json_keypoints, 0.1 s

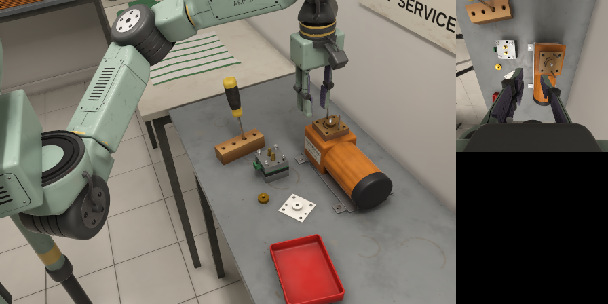R 729 57 191, -1 0 -100, 100 1 -1, 33. Base. Camera 375 -552 665, 19 74 -64, 93 -34 -11
{"arm": {"points": [730.4, 57.9, 311.3, 703.1, 57.2, 191.5, 755.7, 57.5, 191.1]}, "base": [0.0, 0.0, 0.000]}

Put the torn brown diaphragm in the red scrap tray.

{"arm": {"points": [770.3, 66.8, 303.3, 743.9, 67.6, 183.3, 796.5, 67.5, 183.2]}, "base": [0.1, 0.0, 0.000]}
